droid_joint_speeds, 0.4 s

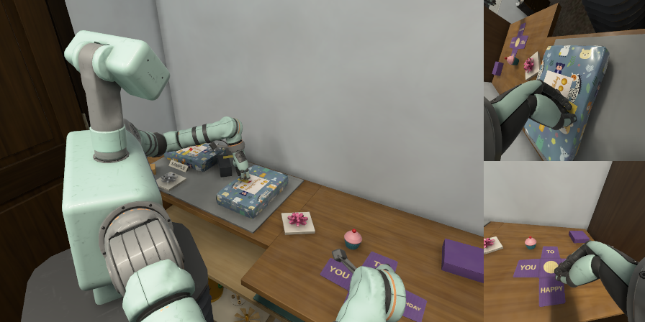R joints 13 65 -1 114 95 -65 54, 474 -304 160, 1 56 -83, 100 -1 0, 0, tips 10 33 104, 18 39 104, 3 41 105. L joints 28 56 -15 102 104 -105 -24, 460 337 71, 9 35 -93, -15 93 34, 9, tips 13 -27 104, 17 -46 103, 3 -49 104. Torso joints 237. Base. Camera 62 -640 750, 33 80 -50, 91 -41 -5

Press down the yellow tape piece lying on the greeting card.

[-0.02, 0.00, 0.02, 0.01, 0.01, 0.01, -0.01, 1.00, 0.000, 0.000, 0.000, 0.000, 0.000, 0.000, 0.000, 0.000, 0.000, 0.09, 0.11, -0.02, 0.08, 0.15, -0.07, 0.14, 0.77, 0.000, 0.000, 0.000, 0.002, -0.012, 0.001, 0.000, -0.003, 0.001, 0.000, 0.000, 0.000, 0.000]
